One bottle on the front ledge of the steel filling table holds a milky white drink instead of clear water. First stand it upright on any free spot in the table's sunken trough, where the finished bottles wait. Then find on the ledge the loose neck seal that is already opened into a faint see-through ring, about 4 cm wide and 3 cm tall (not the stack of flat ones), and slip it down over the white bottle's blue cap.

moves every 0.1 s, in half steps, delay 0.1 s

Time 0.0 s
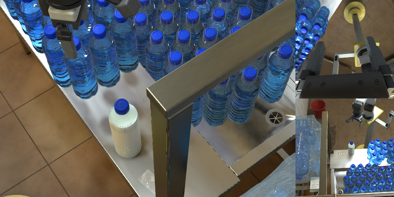C560 R467661373500600500483500401068

hold
R503510500
R504524499
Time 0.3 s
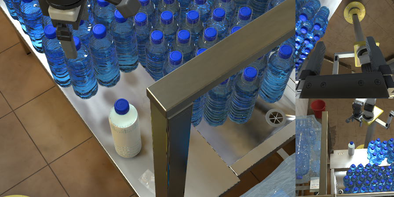C560 R468662373500600500483500401068

R507544499
R513564500
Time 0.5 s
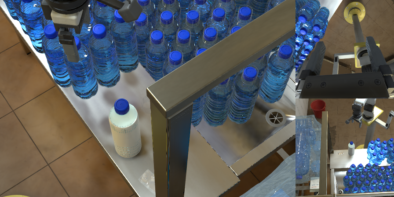C560 R468666373500600500483500401068

R517582499
R519592498
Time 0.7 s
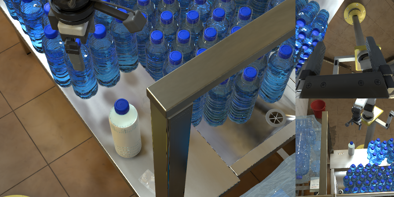C560 R470674373500600500483500401068

R519596498
R519596498
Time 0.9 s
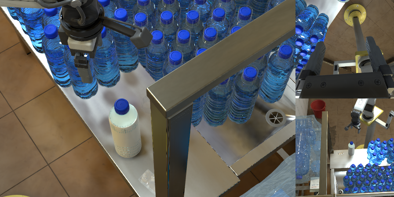C560 R472682373500600500483500401068

R517592499
R516586497
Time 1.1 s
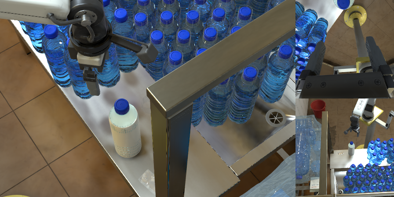C560 R474692372500600500483500401068

R513570497
R510552500
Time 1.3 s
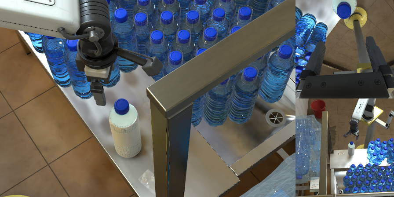C560 R475701372500600500483500401068

R506528501
R503512500
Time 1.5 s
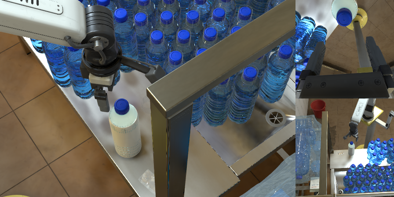C560 R476706372500600500483500401068

hold
hold
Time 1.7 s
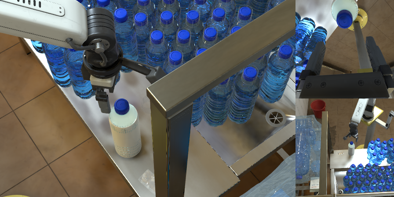C560 R476707372500600500483500401068

R502500499499500498484
R510512497
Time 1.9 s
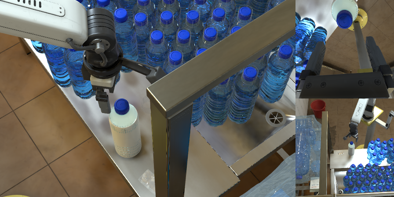C560 R476707372500600500483500401057

R521528494
R524546491
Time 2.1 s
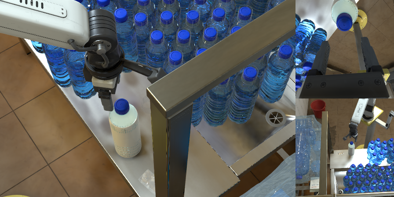C560 R478708372500600500483500401052

R521556494
R513550497
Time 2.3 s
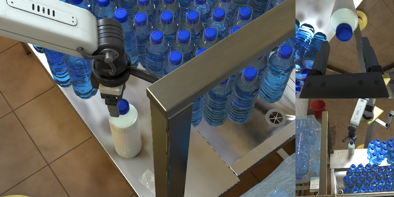C560 R481715371500600500483500401052

R504534499
R500516500
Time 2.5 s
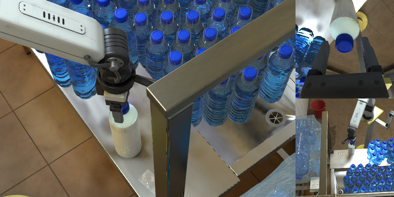C560 R481719371500600500483500401052

R500506500
hold
